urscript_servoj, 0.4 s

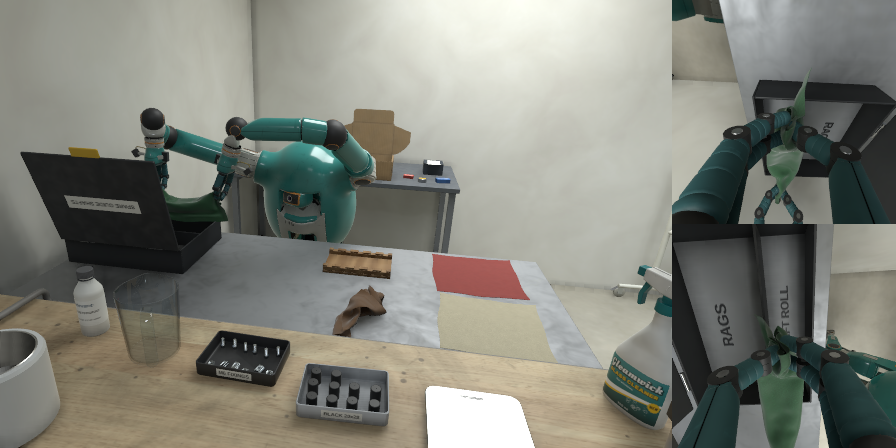R joints 132 105 -79 103 -71 110 28, 427 -429 186, 0 -5 -100, -100 -1 0, 0, tips 0 -10 145, 12 3 147, -12 3 146. L joints 151 24 -88 74 -52 71 80, 428 -208 185, 1 -32 -95, 100 1 0, 0, tips 0 11 145, 12 -1 147, -12 -3 145. Torso joints 370. Base. Camera 1723 395 621, -92 -15 -36, -17 99 3
servoj([2.3006, 1.8380, -1.3742, 1.7912, -1.2404, 1.9195, 0.4930]) # right
rq_move(255) # right
set_thumb([0.000, -0.010, 0.145]) # right
set_index([0.012, 0.003, 0.147]) # right
set_middle([-0.012, 0.003, 0.146]) # right
servoj([2.6416, 0.4223, -1.5375, 1.2964, -0.9099, 1.2327, 1.3984]) # left
rq_move(255) # left
set_thumb([0.000, 0.011, 0.145]) # left
set_index([0.012, -0.001, 0.147]) # left
set_middle([-0.012, -0.003, 0.145]) # left
set_torso([0.370])
set_base([0.000, 0.000, 0.0000])

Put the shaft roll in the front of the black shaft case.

servoj([2.2563, 1.9053, -1.3679, 1.7145, -1.3024, 1.9254, 0.3305]) # right
set_thumb([0.000, 0.006, 0.136]) # right
set_index([0.012, -0.011, 0.139]) # right
set_middle([-0.012, -0.010, 0.139]) # right
servoj([2.6376, 0.2892, -1.5177, 1.1472, -0.9164, 1.2018, 1.3911]) # left
set_thumb([0.000, -0.006, 0.136]) # left
set_index([0.012, 0.015, 0.139]) # left
set_middle([-0.012, 0.006, 0.140]) # left
